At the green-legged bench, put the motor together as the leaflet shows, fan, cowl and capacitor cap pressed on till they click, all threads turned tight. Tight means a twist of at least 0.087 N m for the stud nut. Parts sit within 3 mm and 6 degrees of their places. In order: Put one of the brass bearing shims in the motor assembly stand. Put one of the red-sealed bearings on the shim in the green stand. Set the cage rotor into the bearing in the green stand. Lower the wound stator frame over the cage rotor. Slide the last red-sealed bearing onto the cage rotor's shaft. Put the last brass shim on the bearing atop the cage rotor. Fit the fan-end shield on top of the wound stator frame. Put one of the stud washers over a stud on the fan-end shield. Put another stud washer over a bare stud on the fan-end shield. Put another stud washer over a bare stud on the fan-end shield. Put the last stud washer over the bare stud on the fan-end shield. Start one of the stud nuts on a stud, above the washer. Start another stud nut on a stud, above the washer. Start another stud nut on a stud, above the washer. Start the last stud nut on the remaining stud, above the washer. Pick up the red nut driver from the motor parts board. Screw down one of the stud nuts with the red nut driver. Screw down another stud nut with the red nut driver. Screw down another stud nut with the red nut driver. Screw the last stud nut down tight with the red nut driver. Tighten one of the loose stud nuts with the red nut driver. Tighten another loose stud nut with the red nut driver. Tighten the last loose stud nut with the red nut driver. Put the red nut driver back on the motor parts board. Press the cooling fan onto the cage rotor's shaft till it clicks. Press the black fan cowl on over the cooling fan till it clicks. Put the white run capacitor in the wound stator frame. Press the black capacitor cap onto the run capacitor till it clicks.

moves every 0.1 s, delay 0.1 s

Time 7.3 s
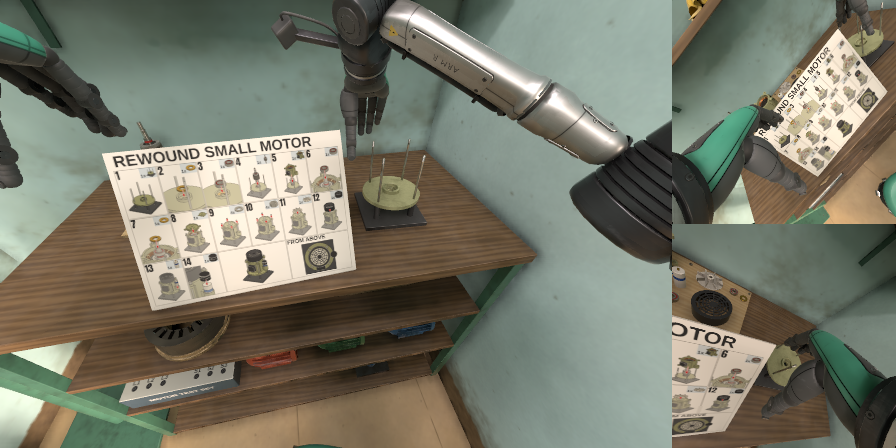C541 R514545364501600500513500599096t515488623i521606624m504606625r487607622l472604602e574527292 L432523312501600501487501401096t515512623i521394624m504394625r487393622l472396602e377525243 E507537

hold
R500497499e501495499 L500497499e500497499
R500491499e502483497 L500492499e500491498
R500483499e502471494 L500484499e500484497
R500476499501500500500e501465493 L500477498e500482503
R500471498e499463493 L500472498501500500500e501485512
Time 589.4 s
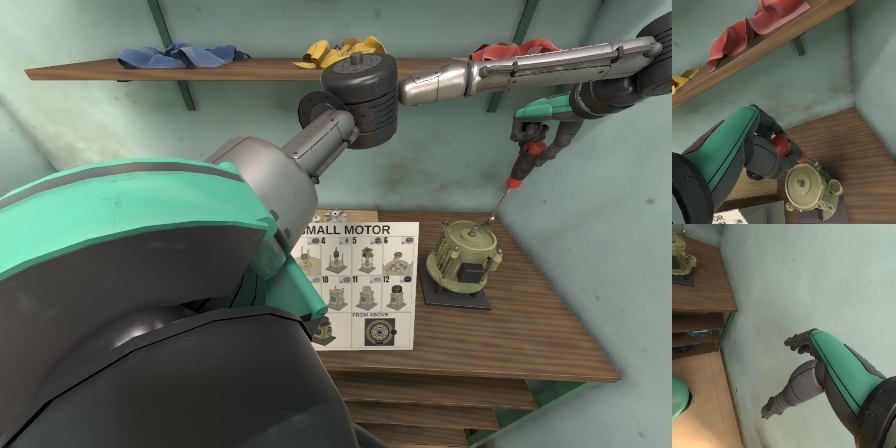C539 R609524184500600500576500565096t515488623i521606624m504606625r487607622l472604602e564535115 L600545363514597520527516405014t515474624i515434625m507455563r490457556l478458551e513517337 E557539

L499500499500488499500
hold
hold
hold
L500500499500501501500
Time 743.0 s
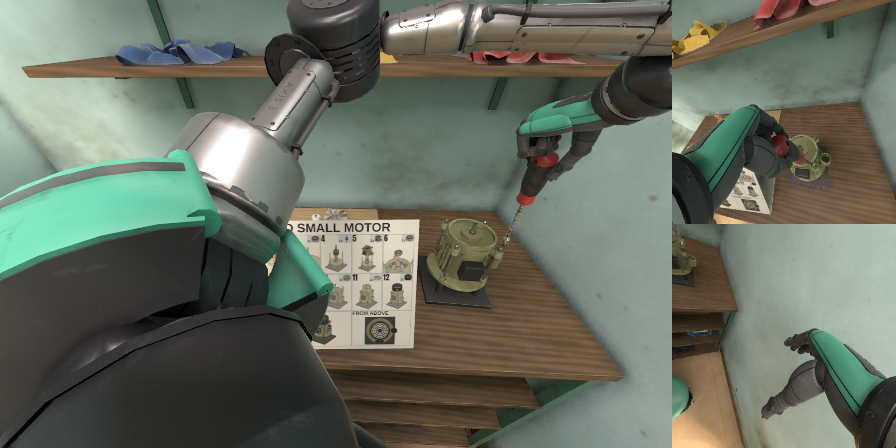C539 R609523184500600500576500565096t515488623i521606624m504606625r487607622l472604602e565535116 L590542343528595516538504408014t508473624i516434626m507455563r490457556l478458551e505501335 E557539

L499502501499500499500
L499503500
hold
hold
hold
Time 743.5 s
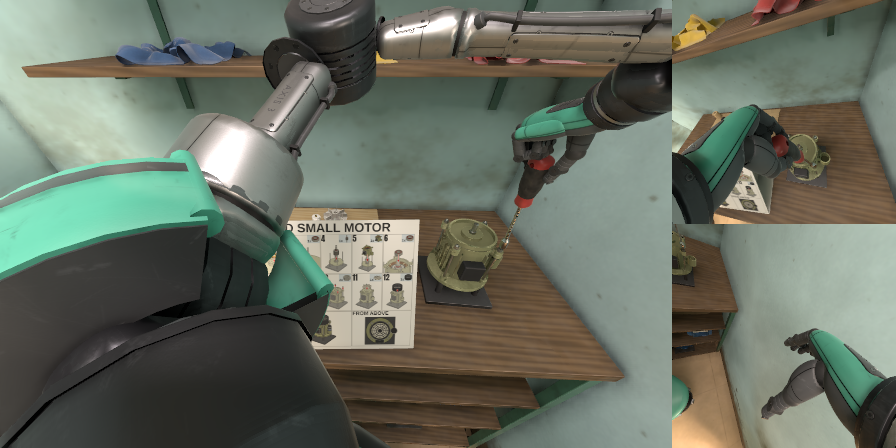C539 R609523184500600500576500565096t515488623i521606624m504606625r487607622l472604602e565535116 L590543343530594515538502408014t508473624i516434626m507455563r490457556l478458551e504502336 E557539

L500501500501504500500
L500505500502512501500
L500507501503517502500
L499506501503520502500
L500505501503520502500
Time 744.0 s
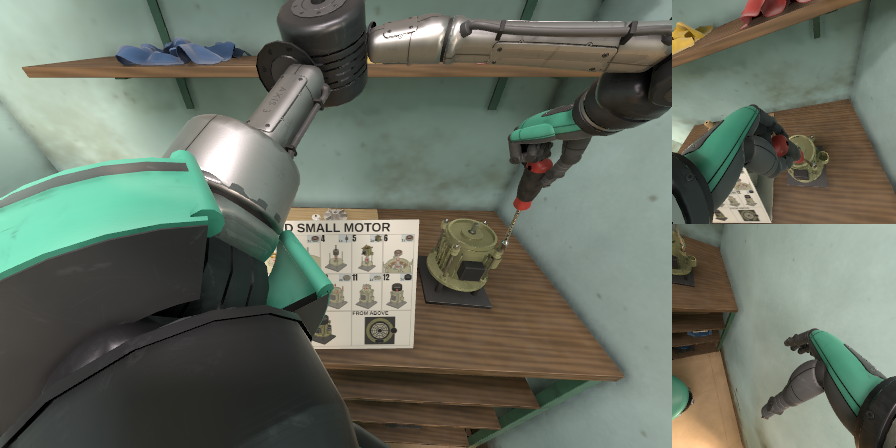C539 R609523184500600500576500565096t515488623i521606624m504606625r487607622l472604602e565535116 L590545344530594513525505403014t508473624i516434626m507455563r490457556l478458551e501503338 E557539

L501505501503520502500
L502504502503520502500
L502504502503520502500
L501504502502520502500
L501504502502520502500
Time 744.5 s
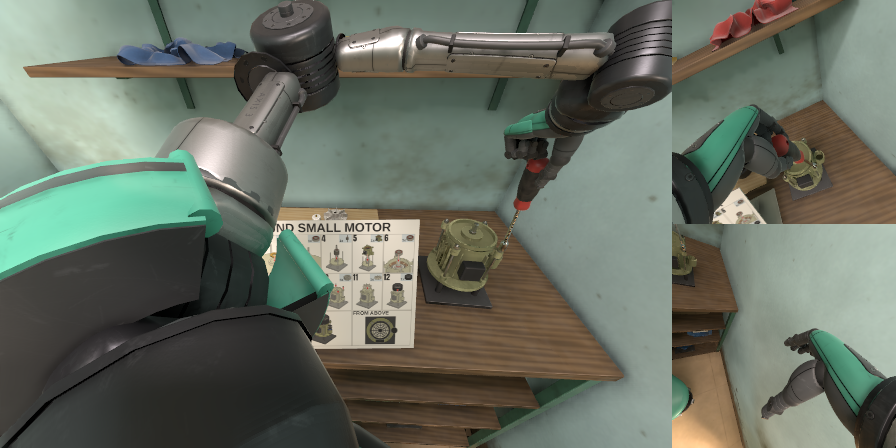C539 R609523184500600500576500565096t515488623i521606624m504606625r487607622l472604602e565535116 L591545344531595508490511401014t509473624i516434626m507455562r490457556l478458551e492506342 E557539

L501504502503520502500
L501504502503520501500
L501504501502520501500t509459481
L501504501502520502500
L502504501503520502500
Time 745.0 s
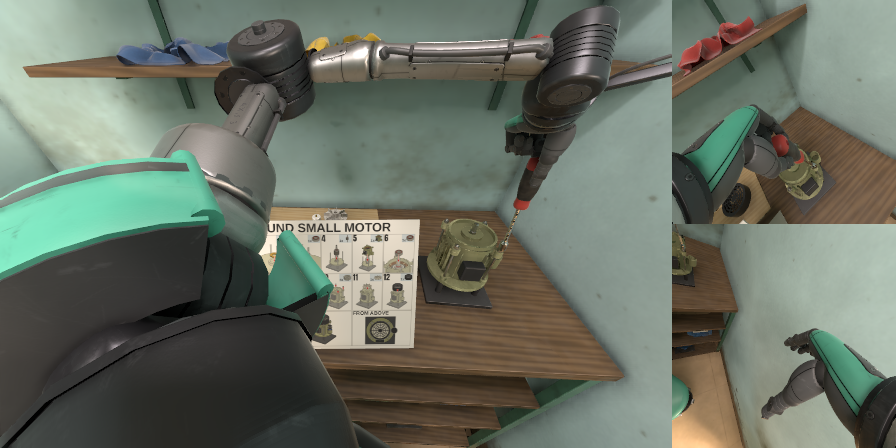C539 R609523184500600500576500565096t515488623i521606624m504606625r487607622l472604602e565535116 L591545344530595503460515410014t509473624i516434626m507455562r490457556l478458551e483510345 E557539

L502504502503520502500
L501504502502520502500
L501504501502520502500
L501504501502520502500
L501504501503520502500
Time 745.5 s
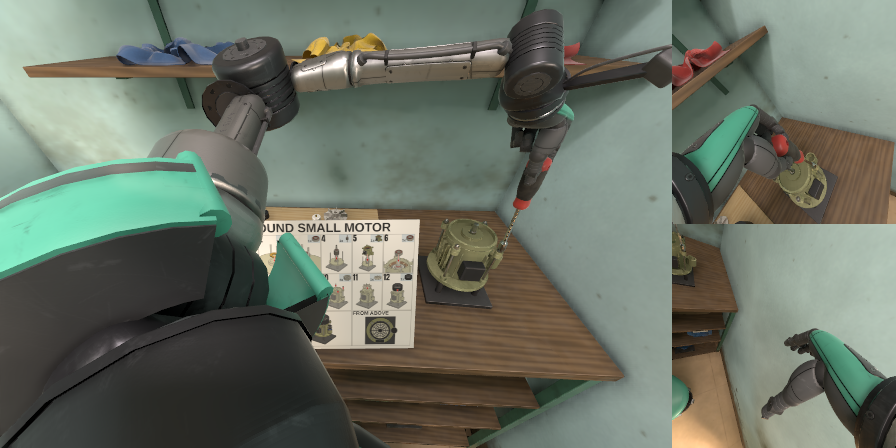C539 R609523184500600500576500565096t515488623i521606624m504606625r487607622l472604602e565535116 L591545344526596497429518432014t508473624i516434626m507455562r490457556l478458551e477514347 E557539

L501505502502520502500
L502505501502520502500
L502504502502520502500
L502504501502520502500
L502504502502520502500
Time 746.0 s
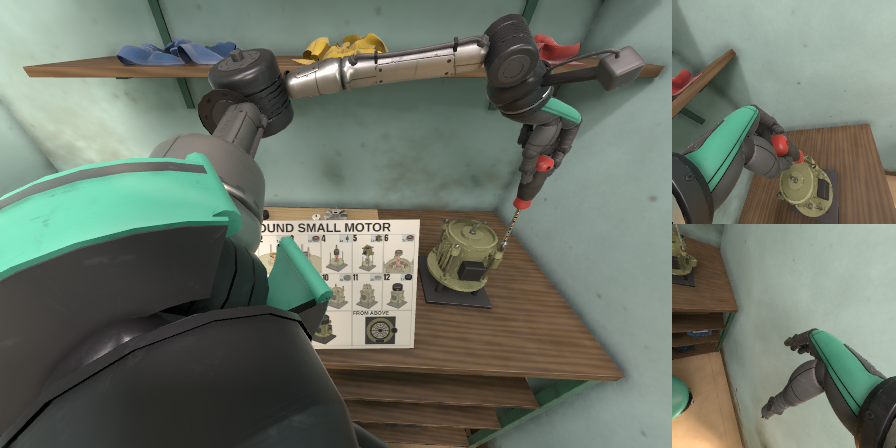C539 R609523184500600500576500565096t515488623i521606624m504606625r487607622l472604602e565535116 L591545344522597494409518462014t508473624i516434626m507455562r490457556l478458551e475517348 E557539

L501505501502520502500
L501504501502521502500
L501504500502521502500
L502504501502520502500
L502504501502520502500
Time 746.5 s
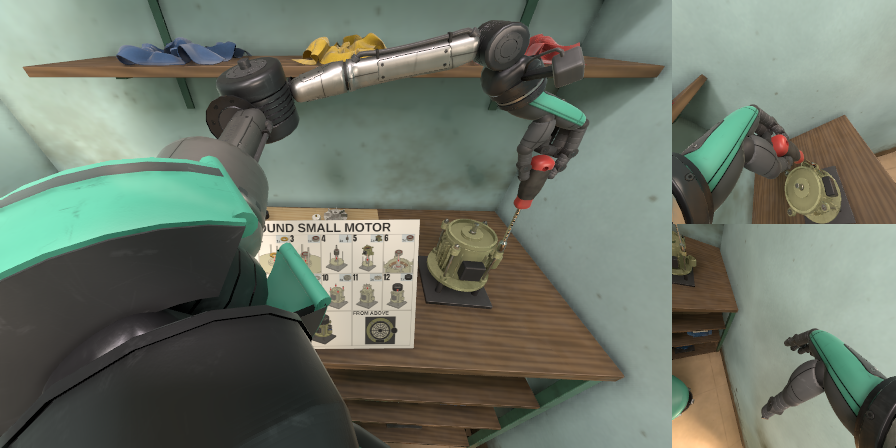C539 R609523184500600500576500565096t515488623i521606624m504606625r487607622l472604602e565535116 L591545344516598493401516496014t508473624i516434626m507455562r490457556l478458551e477519348 E557539

L502505500502520502500
L502505500503520502500
L501504500503520502500
L501504500502520503500
L502504500502521503500
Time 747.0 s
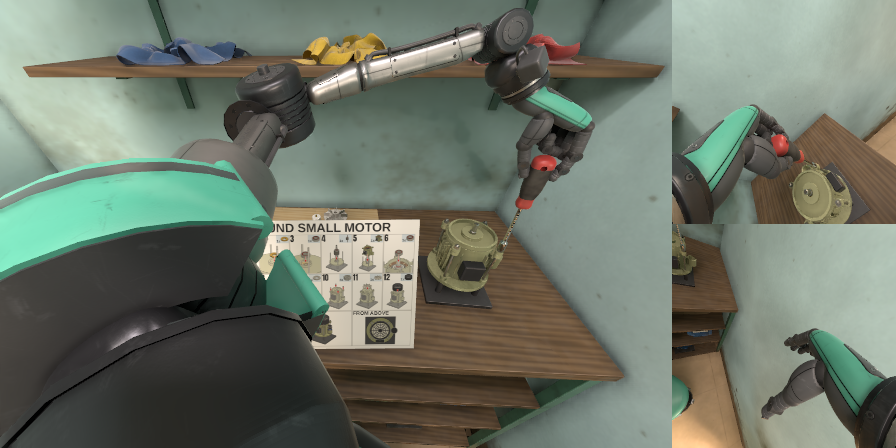C539 R609523184500600500576500565096t515488623i521606624m504606625r487607622l472604602e565535116 L591545344512599494406513530014t508473624i516434626m507455562r490457556l478458551e484521348 E557539

L502504501502521503500
L502505500502520502500
L501505500502520502500
L501504500503520503500
L502504500503521503500
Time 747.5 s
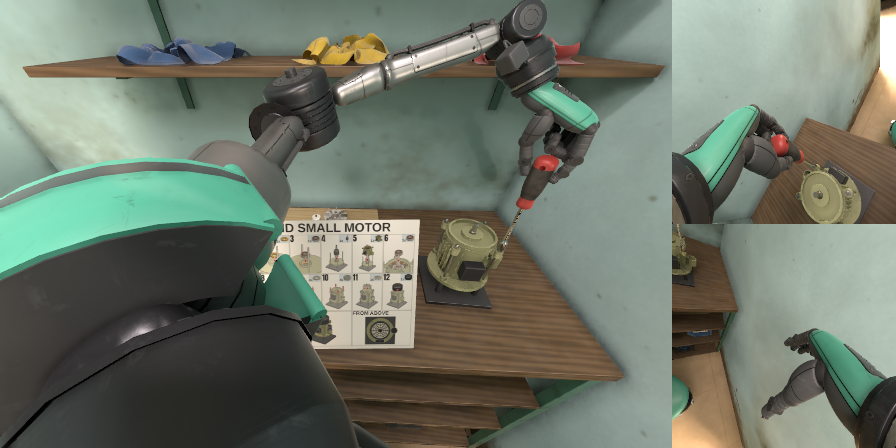C539 R609523184500600500576500565096t515488623i521606624m504606625r487607622l472604602e565535116 L591545344507600495422508562014t508473624i516434626m507455562r490457556l478458551e494522346 E557539

L502504500503521503500
L501504500503520503500
L501504500503520503500
L501504501502520503500
L501503501502520503500
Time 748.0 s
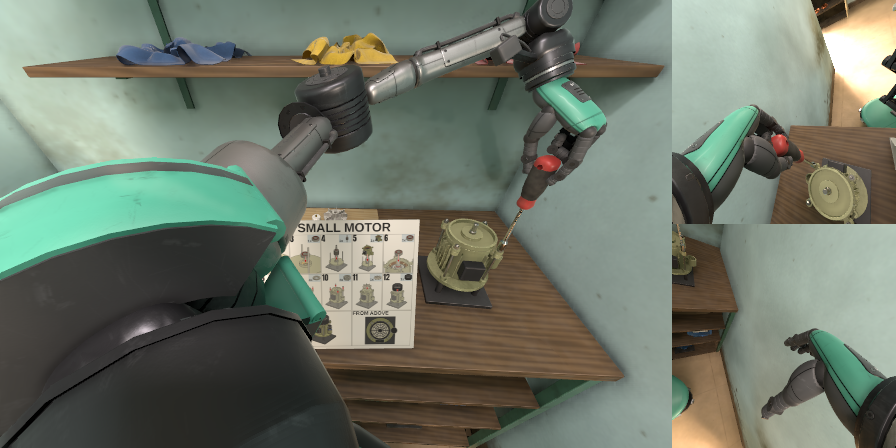C539 R609523184500600500576500565096t515488623i521606624m504606625r487607622l472604602e565535116 L591545344502600500447501585014t508473624i516434626m507455562r490457556l478458551e506521342 E557539

L501504500503520503500
L501504500503516502500
L501504500502509502500
hold
hold
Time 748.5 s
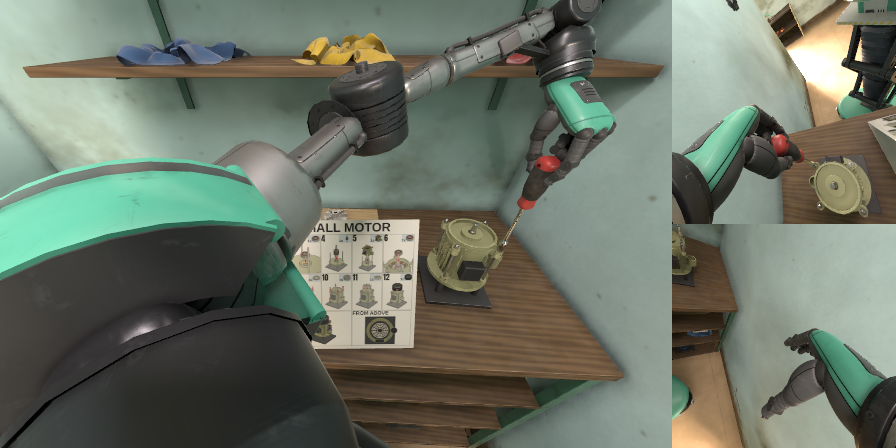C539 R609523184500600500576500565096t515488623i521606624m504606625r487607622l472604602e565535116 L591545344500600504472497596014t508473624i516434626m507455562r490457556l478458551e516519336 E557539

hold
L500498502499498500500
L500495503499493500500
L499495502497479499500
L498497501495465497500
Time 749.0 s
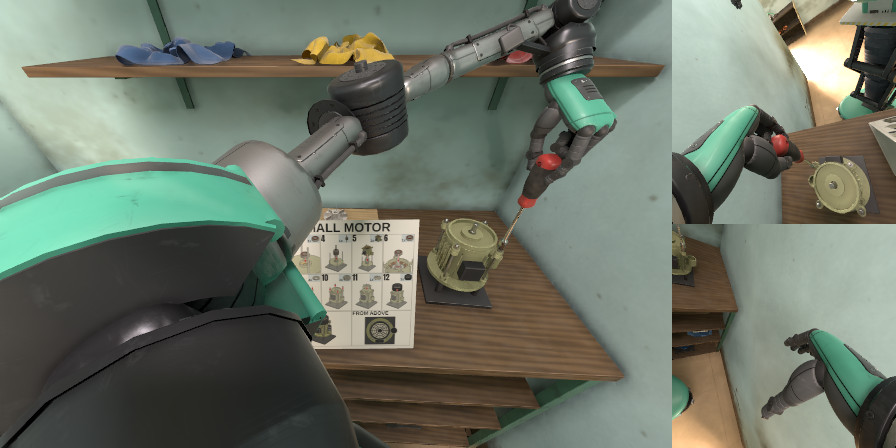C539 R609523184500600500576500565096t515488623i521606624m504606625r487607622l472604602e565535116 L591544344499600503467497594014t508473624i516434626m507455563r490457556l478458551e515519336 E557539

L496498501493452495500e440509529
L496499501492445494500e434507524
L496500500491443494500e438505517
L498500499491444494500e445501509
L499500499491446494500
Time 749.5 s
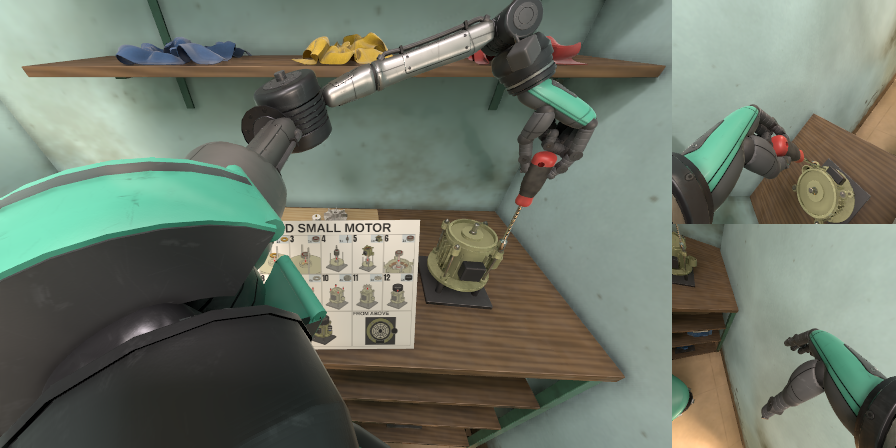C539 R609523184500600500576500565096t515488623i521606624m504606625r487607622l472604602e565535115 L591544345509599494407510535010t506471623i516437625m507455563r490457556l478458551e489523347 E557539

L499501499492449494500
L499500499493451495500
L499500499493451495500
L499500499493450495500t514460483e506488498
L499500499493447495500
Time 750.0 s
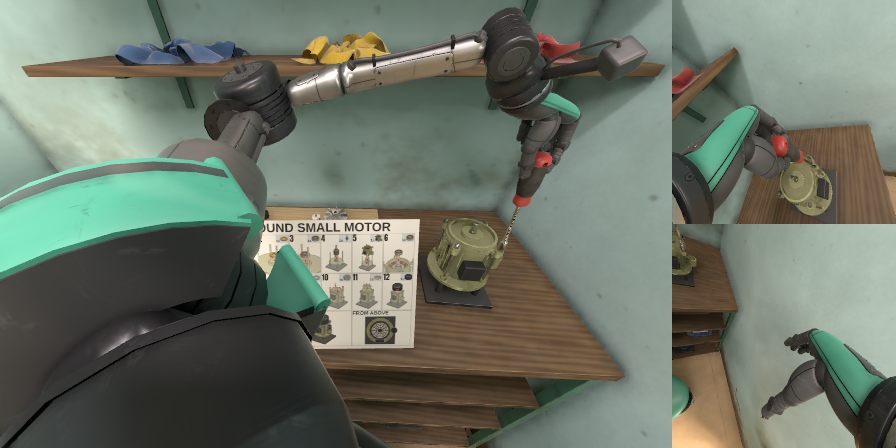C539 R609522184500600500576500565096t515488623i521606624m504606625r487607622l472604602e565535116 L590544344524597494416518449011t505472623i517437626m507455563r490457556l478458551e475520348 E557539

L500499499492443495500e534482494
L500500499492441495500
L500498499492441496500e553481485
L500499498492441496500t515458482i506538480
L500499498493446497500e551480476
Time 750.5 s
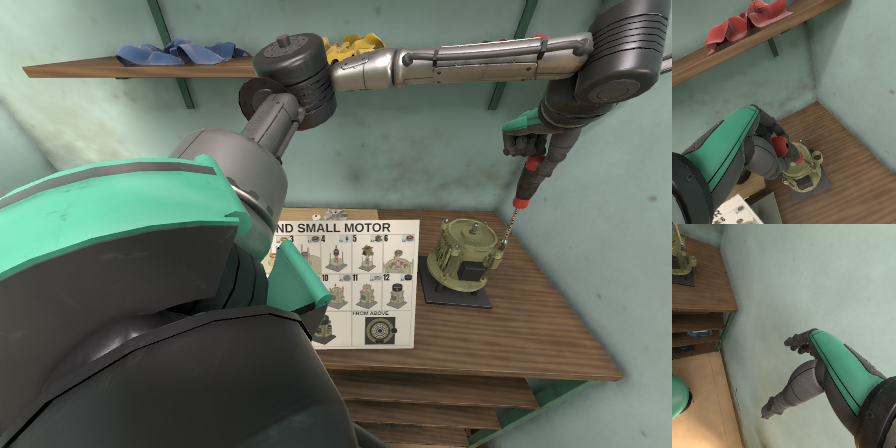C539 R609523184500600500576500565096t515488623i521606624m504606625r487607622l472604602e565535116 L590544344532594508498509400013t505473624i517436626m507455563r490457556l478458551e491513345 E557539

L500500498496465499500
Lt516458482
hold
hold
L499500500500500500500
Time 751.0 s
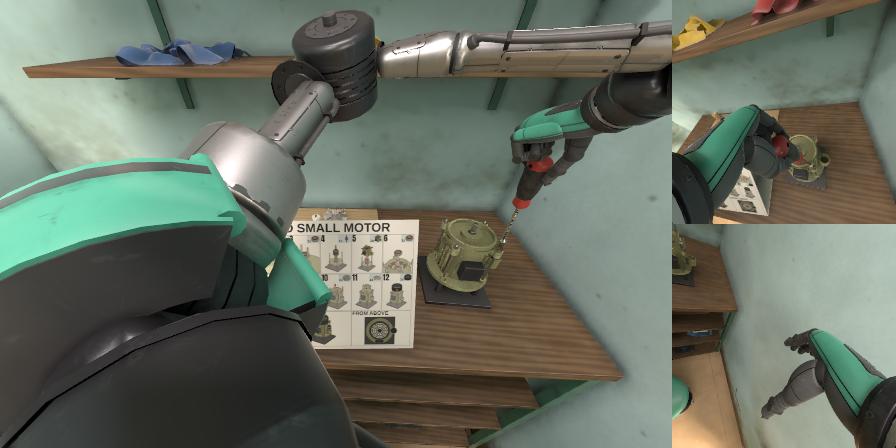C539 R609523184500600500576500565096t515488623i521606624m504606625r487607622l472604602e565535116 L590544344530594516538503408013t506474624i517436626m507455563r490457556l478458551e505508338 E557539

L500500500
hold
L500499500
hold
hold
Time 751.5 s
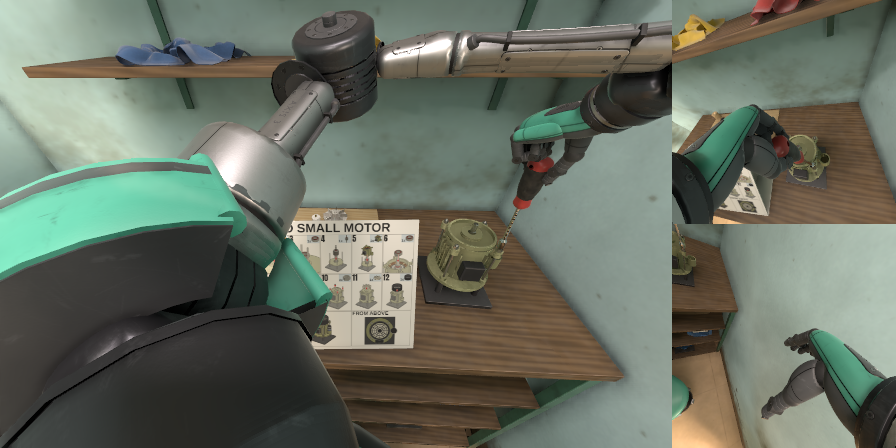C539 R609523184500600500576500565096t515488623i521606624m504606625r487607622l472604602e565535116 L590544344530594516538503408014t509474624i516435626m507455563r490457556l478458551e505508338 E557539

hold
hold
hold
L500500499
L500501498500501500500
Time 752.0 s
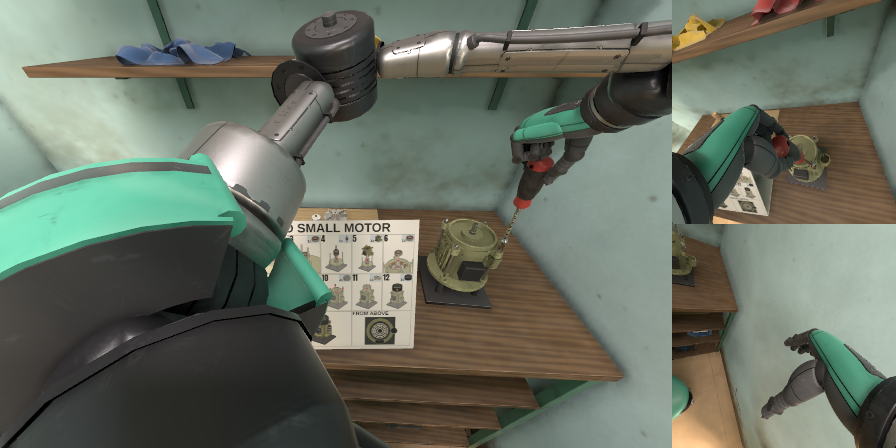C539 R609523184500600500576500565096t515488623i521606624m504606625r487607622l472604602e565535116 L590544344530594516538503408014t509474624i516435626m507455563r490457556l478458551e505508338 E557539

L500504498500507501500
L500507500501513501500
L499507501502517501500
L499507501503518502500
L501506502503519502500
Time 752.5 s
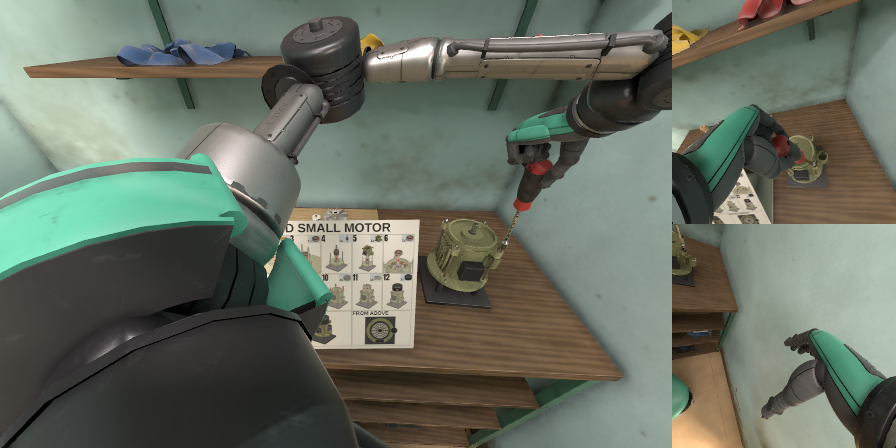C539 R609523184500600500576500565096t515488623i521606624m504606625r487607622l472604602e565535116 L590545344531594512521506402014t510474625i516435626m507455563r490457556l478458551e502509341 E557539

L503505502502519502500
L503504502502518502500
L502505502503518503500
L501505502503519503500
L501504501502519502500t508457481
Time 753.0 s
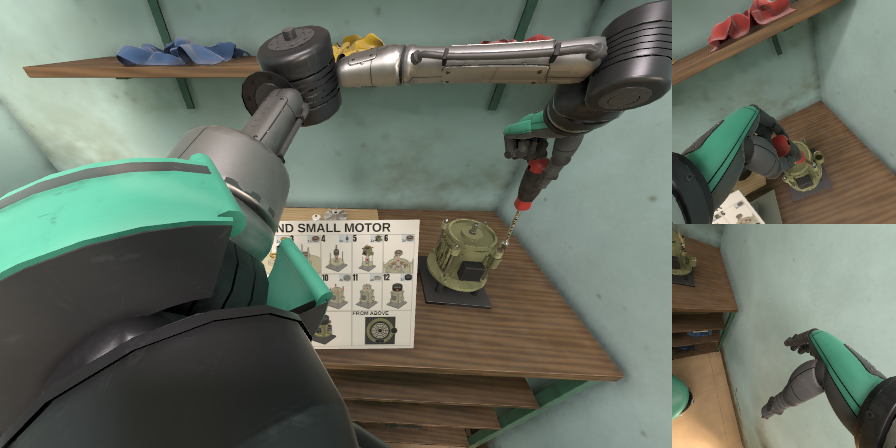C539 R609523184500600500576500565096t515488623i521606624m504606625r487607622l472604602e565535116 L591545344531595508489512401014t512474625i516435626m507455563r490457556l478458551e493511344 E557539

L501504501502519502500
L501504502502518502500
L501505501502518502500
L501505501502519502500t507457481
L501504501502519502500
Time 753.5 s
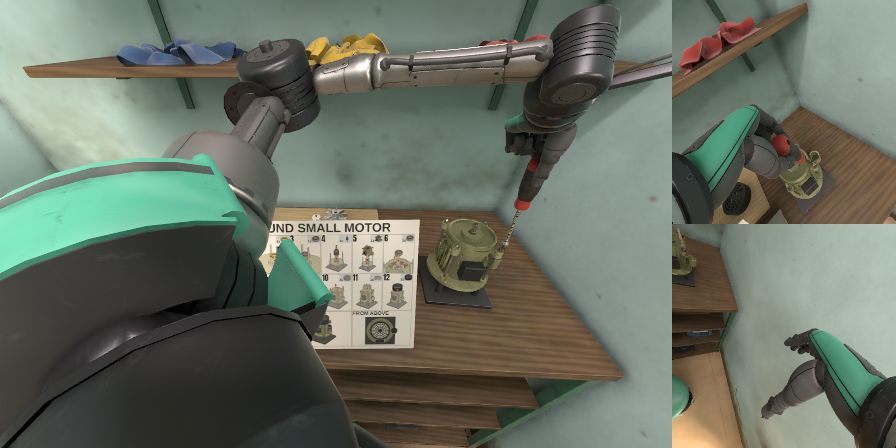C539 R609523184500600500576500565096t515488623i521606624m504606625r487607622l472604602e565535116 L591545344530595503461515409014t511474625i516435626m507455563r490457556l478458551e485514346 E557539

L501504501502519502500
L502504501502518502500
L502505501502518502500
L501505501502518502500
L501505501502519502500
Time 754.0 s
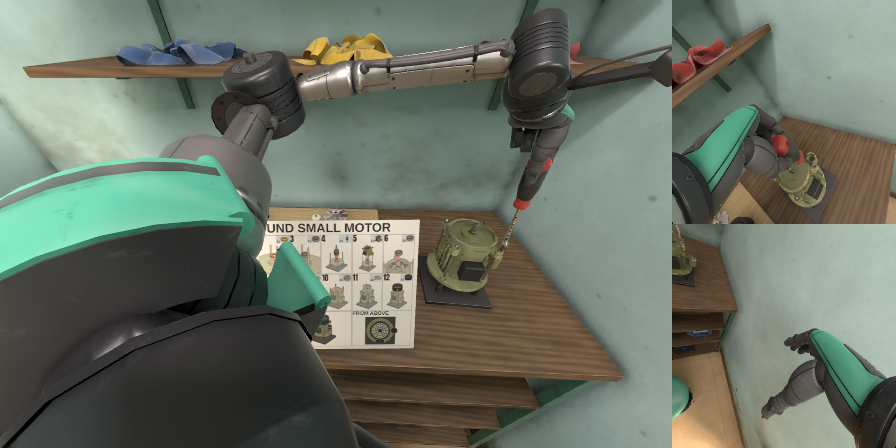C539 R609523184500600500576500565096t515488623i521606624m504606625r487607622l472604602e565535116 L591545344527596498432517429014t507473624i516435626m507455563r490457556l478458551e479517348 E557539

L501504501502519502500
L501504501502519502500
L501505501502518502500
L501504501502518502500
L502504501502519502500t513460482i507537480
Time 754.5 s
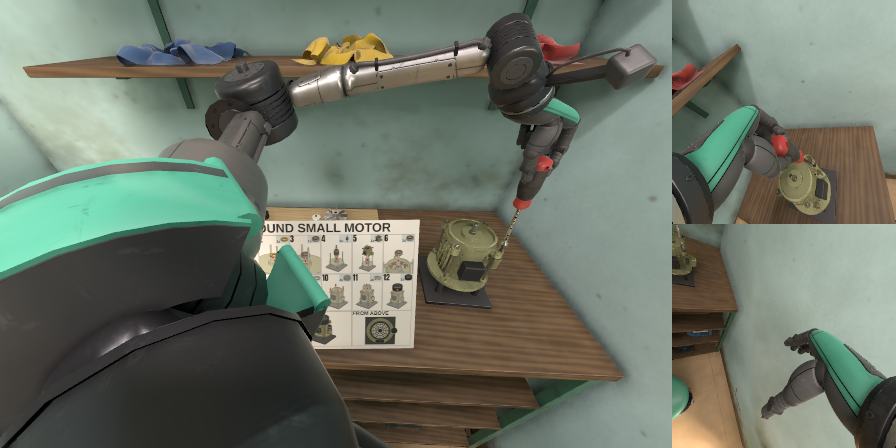C539 R609523184500600500576500565096t515488623i521606624m504606625r487607622l472604602e565535116 L591545344522597494412518455010t506471623i517438625m507455563r490457556l478458551e476520348 E557539

L502504501502519502500
L501504501503519502500
L501504501503519501500
L501504501502518502500
L502504500502518502500
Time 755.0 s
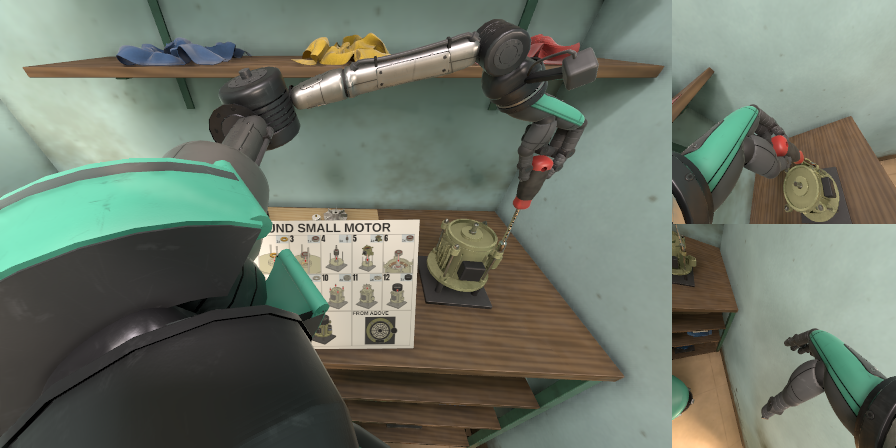C539 R609523184500600500576500565096t515488623i521606624m504606625r487607622l472604602e565535116 L591545344518598493403517484010t507471624i516438625m507455563r490457556l478458551e476522348 E557539

L502504500502519502500
L501504500502519502500
L501502500502518502500
L501502500502518502500
L501502500502519502500
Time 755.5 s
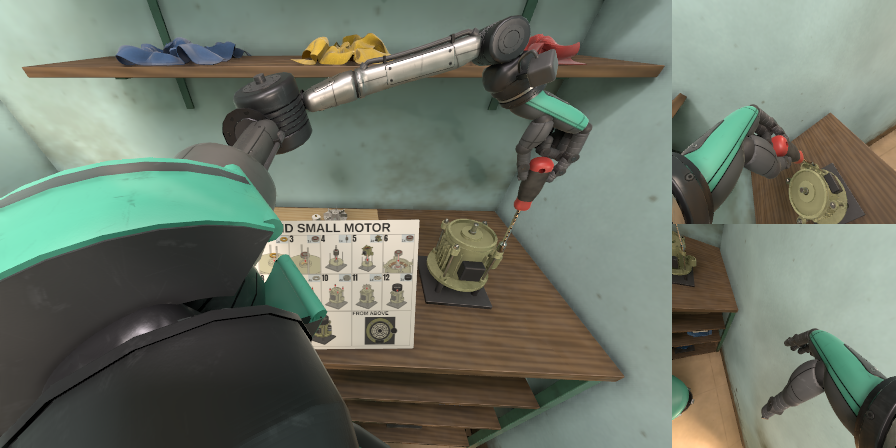C539 R609523184500600500576500565096t515488623i521606624m504606625r487607622l472604602e565535116 L591546344513599493402514516011t507472624i515437626m507455563r490457556l478458551e481524348 E557539

L501503500503519502500
L501503500503518502500
L501503500502518502500t511459482i508540479
L501503501502518502500
L501503501503518502500
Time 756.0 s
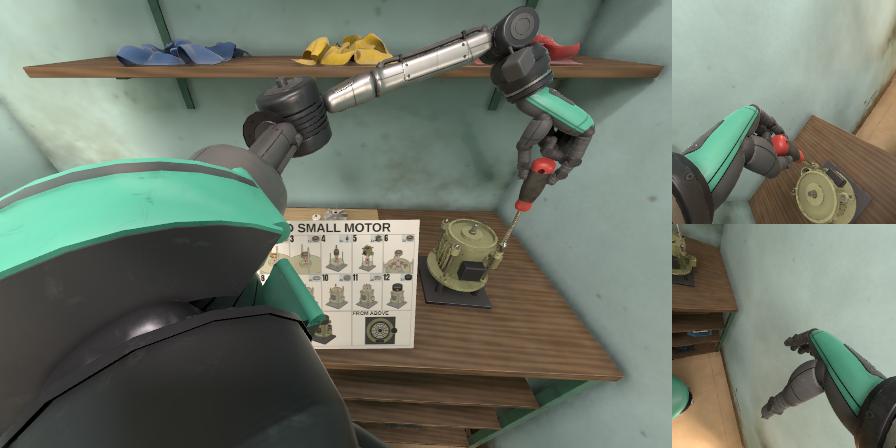C539 R609523184500600500576500565096t515488623i521606624m504606625r487607622l472604602e565535116 L591546344508600494414510549013t508473624i515435626m507455563r490457556l478458551e489525348 E557539

L501504500503518503500
L501504500503519503500
L501503500503519502500t509459482
L501503501503518502500
L501504501502518503500
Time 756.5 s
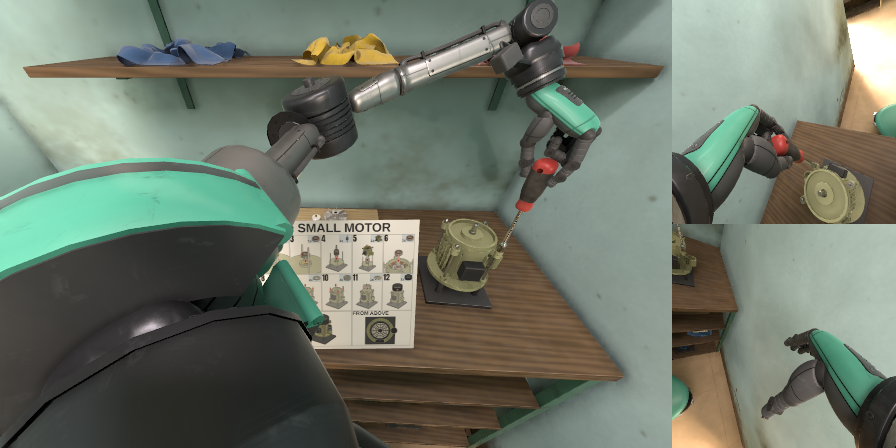C539 R609523184500600500576500565096t515488623i521606624m504606625r487607622l472604602e565535116 L591546344504600498433504575013t508473624i515434626m507455563r490457556l478458551e499524345 E557539

L501503500502519503500
L501503500503519503500
L501503501503518502500
L501503501503518502500t508459482i508543478
L501503500503518503500
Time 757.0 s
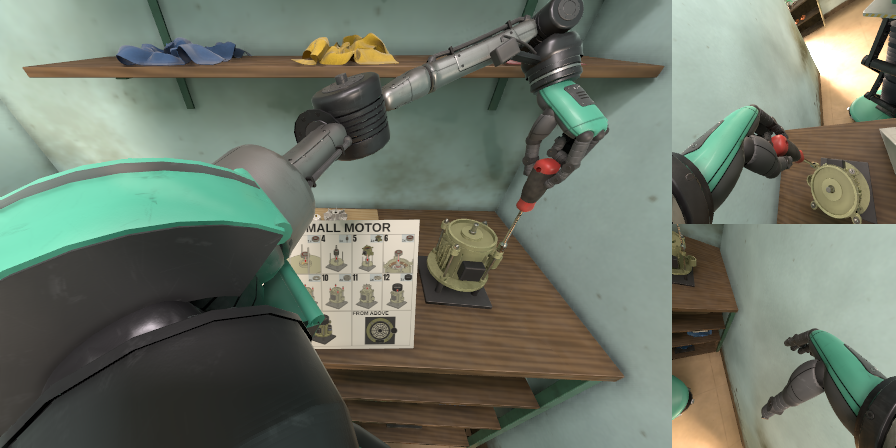C539 R609523184500600500576500565096t515488623i521606624m504606625r487607622l472604602e565535116 L591547344501600501460499592013t508473624i515434626m507455563r490457556l478458551e510523340 E557539

L501502500502512502500
hold
L500503501501501501500
hold
hold
